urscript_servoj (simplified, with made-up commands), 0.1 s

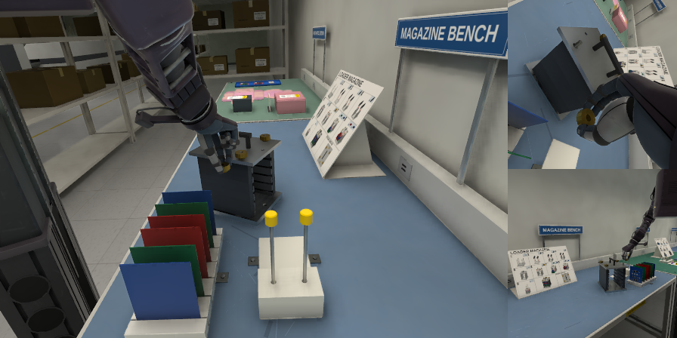R joints 14 73 -78 131 -11 -39 47, 268 -192 185, 15 -15 -98, 68 74 -1, 19, tips 13 23 104, 20 54 105, 6 54 105, -8 36 47, -18 35 42. Torso joints 929. Base. Camera 78 -677 415, 43 80 -43, 87 -49 -6
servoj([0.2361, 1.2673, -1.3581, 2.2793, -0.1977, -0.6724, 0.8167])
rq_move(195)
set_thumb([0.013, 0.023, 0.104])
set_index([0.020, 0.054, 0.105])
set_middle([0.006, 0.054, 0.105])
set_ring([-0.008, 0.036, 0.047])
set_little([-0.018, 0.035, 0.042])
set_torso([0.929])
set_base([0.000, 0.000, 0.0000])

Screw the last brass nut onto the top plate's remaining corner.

servoj([0.4294, 1.1731, -1.4725, 2.3678, 0.0774, -0.7240, 0.4393])
rq_move(241)
set_thumb([0.015, 0.043, 0.098])
set_index([0.018, 0.044, 0.102])
set_middle([0.005, 0.045, 0.101])
set_ring([-0.009, 0.035, 0.047])
set_little([-0.018, 0.034, 0.043])
set_base([0.000, 0.000, 0.0001])
